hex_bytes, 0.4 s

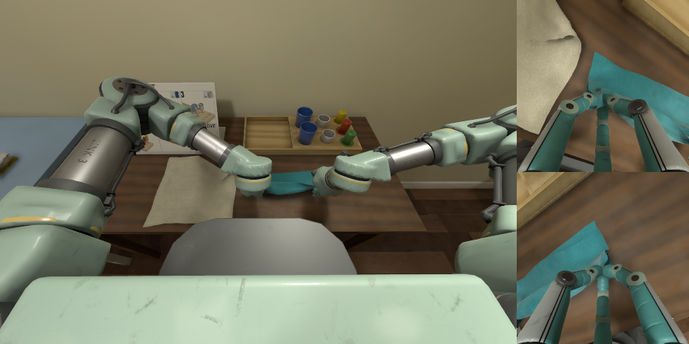R 211 532 307, 3 92 40, 50 33 -80, 2, tips 0 -9 147, 7 4 147, -8 5 146. L -20 532 306, -3 92 39, 51 -32 80, 1, tips 0 7 147, 7 -5 147, -9 -5 146. Base. Head 0 55. Camera 595, 0 83 56, 100 0 0

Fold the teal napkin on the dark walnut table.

7419458E475C7957FEF0B8008008008008008008008008007436C78E78A77A3809F1B800800800800800800800800800800800800800800
